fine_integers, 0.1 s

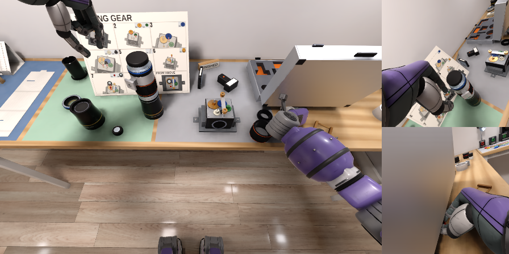R 557 -390 15, 79 -6 -62, -8 -100 0, 2, tips 15 35 125, 16 59 126, 6 44 67, -10 41 59. L 481 220 323, 0 0 -100, -87 50 0, 11, tips 15 -28 124, 15 -65 126, 6 -44 74, -10 -40 66. Base. Head 0 57. Camera 138 0 524, 54 0 -84, 0 -100 0
55707,-39007,1516,27922,-1084,13633,153,1511,3499,12463,1562,5898,12580,643,4407,6701,-996,4077,5896,48076,21994,32316,-15716,27163,-29,1107,1508,-2846,12408,1501,-6531,12554,630,-4375,7397,-987,-4022,6561,0,0,0,5,9963

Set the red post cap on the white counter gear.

54434,-39011,2485,27918,-1084,13632,0,1624,4343,12237,1664,5105,12265,637,4395,6591,-993,4116,5844,48069,21993,32322,-15715,27162,-30,1164,1517,-2775,12411,1479,-6540,12547,617,-4393,7367,-989,-4043,6538,12,23,0,16,9958
